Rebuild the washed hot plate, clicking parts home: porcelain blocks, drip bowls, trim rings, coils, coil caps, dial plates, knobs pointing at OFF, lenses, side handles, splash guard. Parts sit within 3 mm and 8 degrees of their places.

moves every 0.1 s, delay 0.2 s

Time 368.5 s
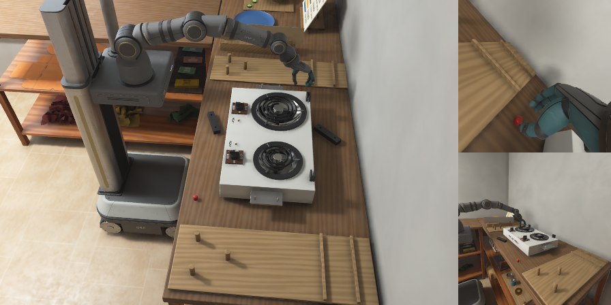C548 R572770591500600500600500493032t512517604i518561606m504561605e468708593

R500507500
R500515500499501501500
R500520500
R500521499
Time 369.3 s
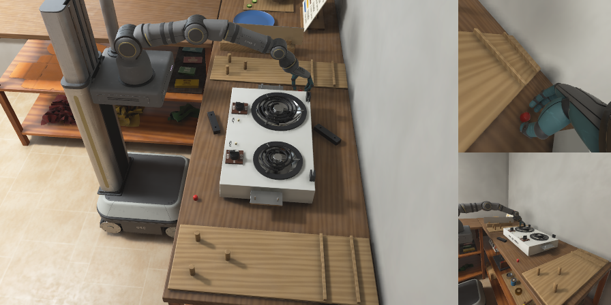C548 R572777591500600499600500492032t512517604i518561606m504561605e469712593

hold
hold
R500500500
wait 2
Rt500503500i500496500m500497500
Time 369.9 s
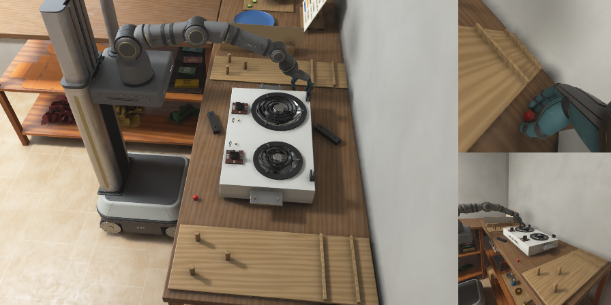C548 R572780591500600500600500492032t512517604i518561606m504561605e469714593

Rt500505500i500494500m500495500
Ri500493500m500495500
Rt500505500i500493500m500495500
Rt500504500i500493500m500495500
Rt500504500i500493500m500495500
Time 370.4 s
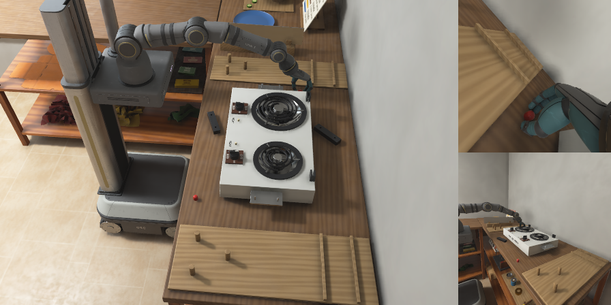C548 R572780591500600500600500492023t513521604i518555606m504557605e469714593

Rt500504500i500493500m500495500
Rt500504500i500493499m500495500
Rt500499500i500498499m500495500
Rm500495500
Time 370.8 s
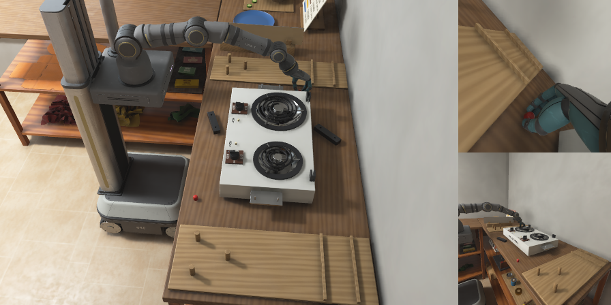C548 R572780591500600500600500492014t513525605i518549606m504552605e469714593

Rm500494499
Rt501506499i500497499m500500499
Rt501511498i499494499m500500499
hold
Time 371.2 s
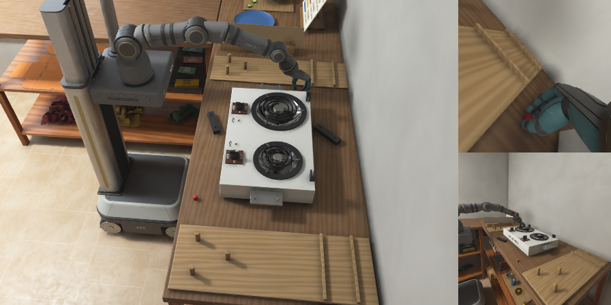C548 R572780591500600500600500492012t513522605i518547605m504546606e469714593

Ri499494498m500498499
R500495499t500508498m500496499
R499488499m500496498
R499476498
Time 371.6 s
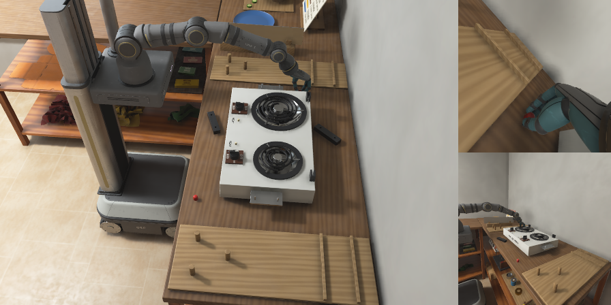C548 R572780591500600500600500492010t513526605i517547606m503548606e469714593

R496463496
R488450488
R478441479
R464442465
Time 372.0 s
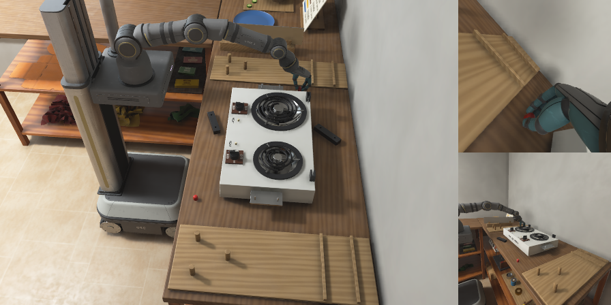C548 R571772590500600500600500492009t512525605i517546605m503548605e468707593

R453449455t500509498i500494498
R443462446t500510497i500493498
R438473441t501511497i500493497
R436484439t501512496i499493497
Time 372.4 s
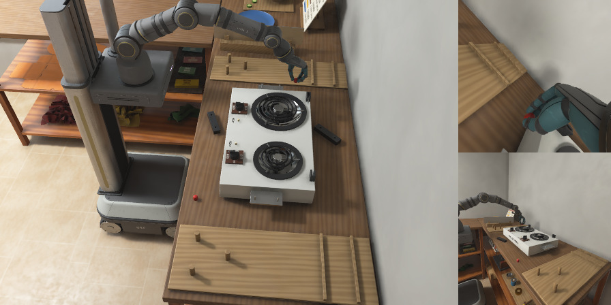C548 R561755579500600500600500492009t512525605i518546605m503548605e457686587

R435491438
R434496437
R434498437
R434499437
